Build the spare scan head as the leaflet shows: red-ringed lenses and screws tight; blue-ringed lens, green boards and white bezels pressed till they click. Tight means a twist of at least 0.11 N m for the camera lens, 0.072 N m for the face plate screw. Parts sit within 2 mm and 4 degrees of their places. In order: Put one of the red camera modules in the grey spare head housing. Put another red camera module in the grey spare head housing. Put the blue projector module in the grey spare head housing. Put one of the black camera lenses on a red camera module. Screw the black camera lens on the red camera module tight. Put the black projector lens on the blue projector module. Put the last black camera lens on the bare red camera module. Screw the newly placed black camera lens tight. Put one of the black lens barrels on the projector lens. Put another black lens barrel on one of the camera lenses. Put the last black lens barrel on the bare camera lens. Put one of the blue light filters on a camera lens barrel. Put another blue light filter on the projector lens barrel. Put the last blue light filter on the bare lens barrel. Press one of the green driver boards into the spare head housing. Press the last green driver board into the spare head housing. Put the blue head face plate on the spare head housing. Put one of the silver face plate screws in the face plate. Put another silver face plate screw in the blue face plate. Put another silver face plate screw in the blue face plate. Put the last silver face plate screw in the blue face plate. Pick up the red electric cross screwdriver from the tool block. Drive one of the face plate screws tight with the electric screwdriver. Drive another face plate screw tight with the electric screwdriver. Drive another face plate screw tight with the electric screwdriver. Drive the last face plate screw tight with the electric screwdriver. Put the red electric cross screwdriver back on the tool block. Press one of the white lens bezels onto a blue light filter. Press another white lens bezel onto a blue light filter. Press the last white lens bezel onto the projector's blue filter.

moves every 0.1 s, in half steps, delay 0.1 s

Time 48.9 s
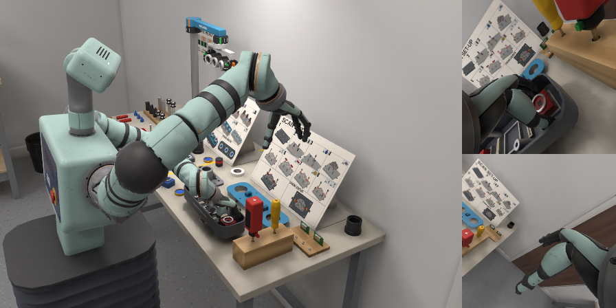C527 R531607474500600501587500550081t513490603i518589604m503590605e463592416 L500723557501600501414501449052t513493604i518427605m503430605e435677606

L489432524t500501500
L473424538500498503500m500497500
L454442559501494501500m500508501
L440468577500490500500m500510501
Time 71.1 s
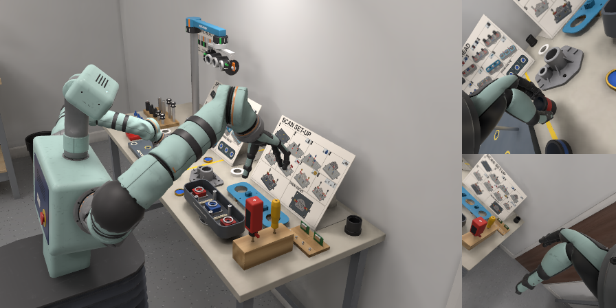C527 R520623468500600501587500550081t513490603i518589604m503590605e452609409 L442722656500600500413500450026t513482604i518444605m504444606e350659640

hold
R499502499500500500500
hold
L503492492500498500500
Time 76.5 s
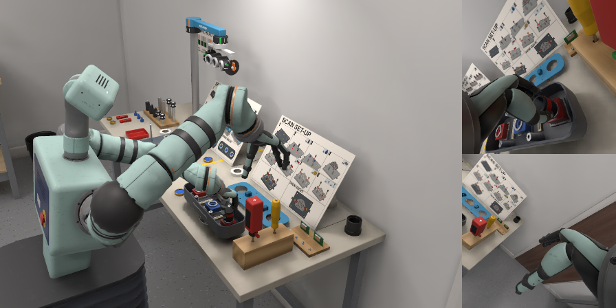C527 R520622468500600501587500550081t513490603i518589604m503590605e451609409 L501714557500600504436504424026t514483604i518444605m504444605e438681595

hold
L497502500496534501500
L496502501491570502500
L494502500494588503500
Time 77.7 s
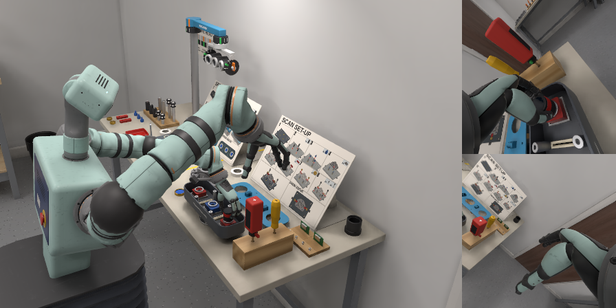C527 R520622467500600501587500550081t513490603i518589604m503590605e451609409 L500714557500600501429499570026t513482604i517443605m503443605e425682615

L494504503497598500500e534498458
L496502504500598500500
L496502504500598500500
L496504504500600500500
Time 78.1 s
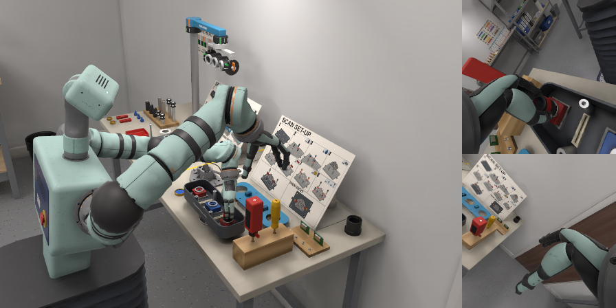C527 R520622467500600501587500550081t513490603i518589604m503590605e451609409 L499714557500600501496499600026t513482604i517443605m503443605e432680607

L497502503500598500500
L497502503500586500500
L497502503500570500500
L497502503503540500500
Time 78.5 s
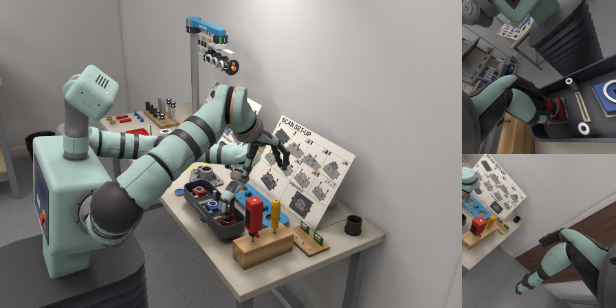C527 R520622467500600501587500550081t513490603i518589604m503590605e451609409 L499714557500600499560501580026t513482604i517443605m503443605e444671590

hold
hold
L497496503500500500500
hold
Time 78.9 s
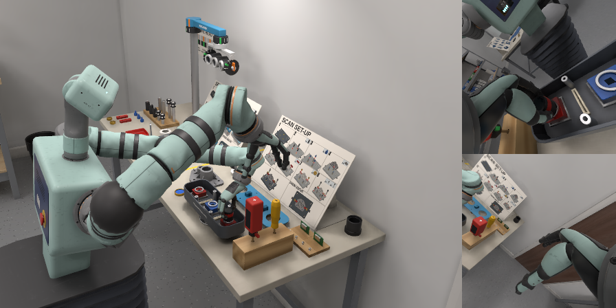C527 R520622467500600501587500550081t513490603i518589604m503590605e451609409 L499714557500600500569500573026t513482604i517443605m503443605e446668582

hold
hold
L496496501
hold
hold
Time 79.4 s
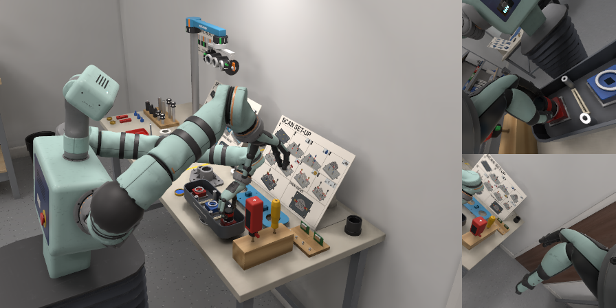C527 R520622467500600501587500550081t513490603i518589604m503590605e451609409 L499714558500600500569500573026t513482605i517443605m503443605e446667582

hold
Lt500483496
L494500500t500492499i500505499m500504499
L494504500t500501500i500499500m500499500
hold
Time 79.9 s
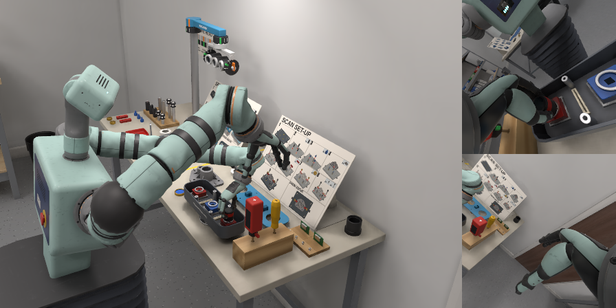C527 R520622467500600501587500550081t513490603i518589604m503590605e451609409 L499714557500600500569500573027t513483605i517443605m503443605e446667582

L496502501500502500500t500501500i500498500m500498500
Lt500502500i500498500m500498500
Lt500503500i500497500m500497500
Lt500506500i500493500m500491500
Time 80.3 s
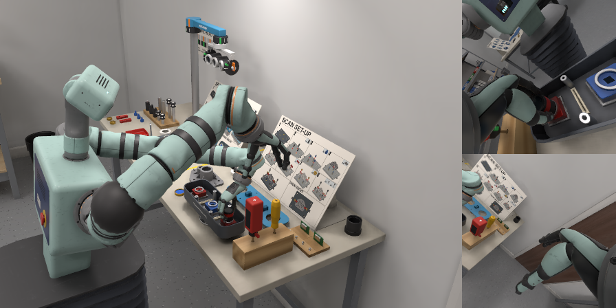C527 R520622468500600501587500550081t513490603i518589604m503590605e451609409 L499715557500600500569500572031t513484605i518441605m503441605e446668582

Lt500504500m500493500
Li500495500
hold
hold
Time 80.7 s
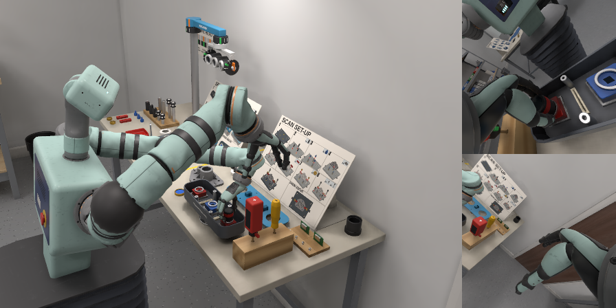C527 R520622468500600501587500550081t513490603i518589604m503590605e451609409 L499715557500600500569500572043t513489605i518434605m503433605e446668582

Lt500499500
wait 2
L494498500500478500500
L496500498500446500500
L499500501500422500500
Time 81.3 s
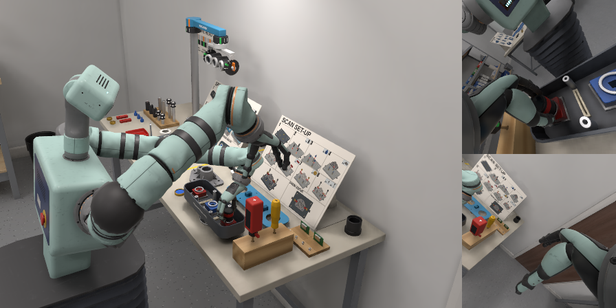C527 R520622467500600501587500550081t513490603i518589604m503590605e451609409 L499715557500600500559500580042t513488605i518433605m503433605e445669585

L497498503500408500500
L496496501499404499500
L497498500499402499500
L500498500499402499500
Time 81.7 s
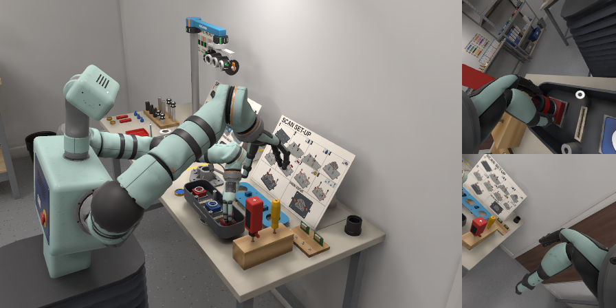C527 R520622468500600501587500550081t513490603i518589604m503590605e451609409 L499716557500600502494498600042t513488605i518433605m503433605e435678604

L499496501499402499500
L497496500499402499500
L497496500497402497500
L499496501497404497500e491502508
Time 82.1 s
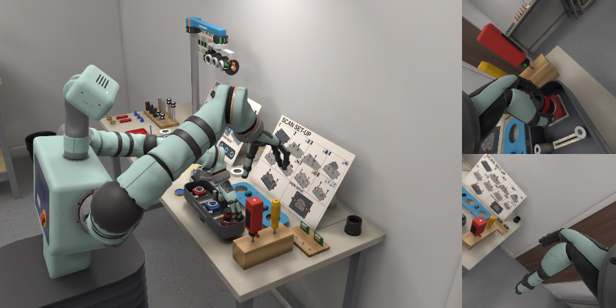C527 R520622468500600501587500550081t513490603i518589604m503590605e451609409 L500716557499600502427498568042t513488605i518433605m503433605e426681615

L499496501499404499500
L497496500500404500500
L499496501500404500500
L499496501500402500500
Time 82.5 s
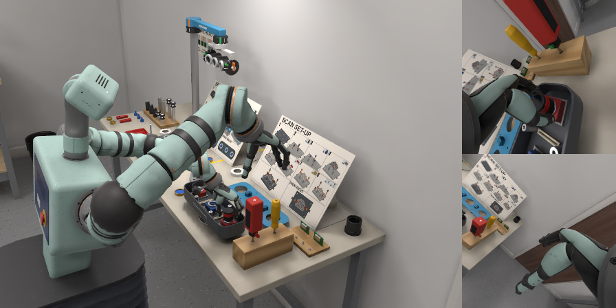C527 R520622468500600501587500550081t513490603i518589604m503590605e451609409 L500716557499600500400499501042t513488605i518433605m503433605e426680615

L497496503501402499500
L497496503503410500500
L499496501503422500500
L497496500503448500500
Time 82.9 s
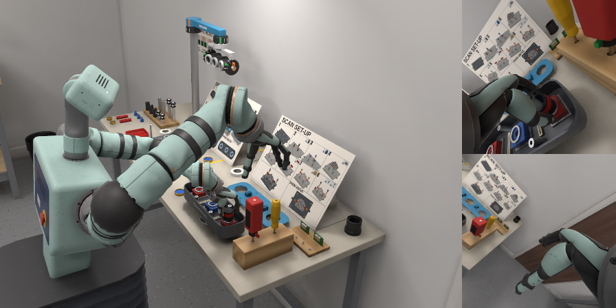C527 R520622467500600501587500550081t513490603i518589604m503590605e451609409 L500715558500600499423499436042t513488605i518433605m503433605e435679604

L497496500503478500500
L496498501501496501500
hold
Lm500501500
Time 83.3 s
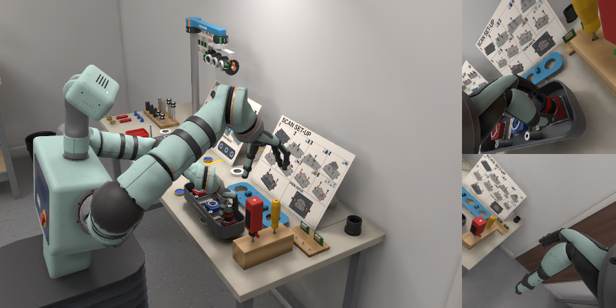C527 R520622468500600501587500550081t513490603i518589604m503590605e451609409 L500716558500600500435500424042t513488605i518433605m503433605e438678599

L497496500t499495500i500505500m500505500
hold
Lt500495500i500505500m500505500
Lt500495500i500505500m500505500
